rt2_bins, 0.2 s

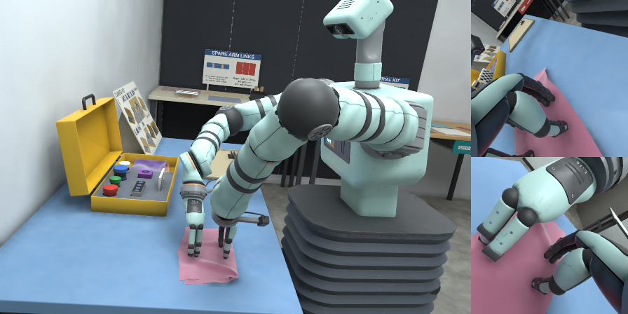R 460 127 13, 0 0 -100, 5 100 0, 36, tips 13 15 104, 18 63 105, 4 64 105. L 387 129 13, 0 -1 -100, 4 100 -1, 36, tips 13 -14 104, 18 -63 106, 3 -64 105. Base. Camera 520 972 488, -15 -95 -28, -99 13 11

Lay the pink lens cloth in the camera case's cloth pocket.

0 128 128 128 128 128 128 162 128 132 128 128 125 128 128 124 128 128 128 128 128 128 128 164 128 124 128 128 133 128 128 132 128 128 128 128
